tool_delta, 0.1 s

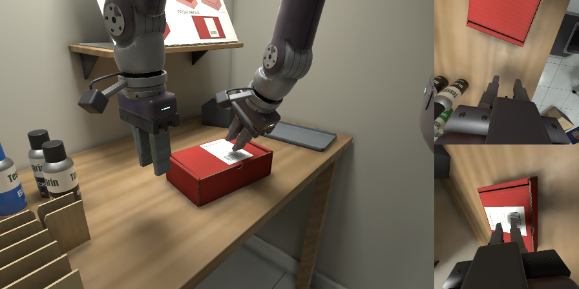R 46 244 559, -32 85 41, 53 52 -67, 19. L -104 220 407, 3 100 3, 73 0 -68, 34. Base. Camera 347, 1 41 91, 100 -2 0

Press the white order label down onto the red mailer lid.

R530496472500500500513 L500501499500500500500 B500500500
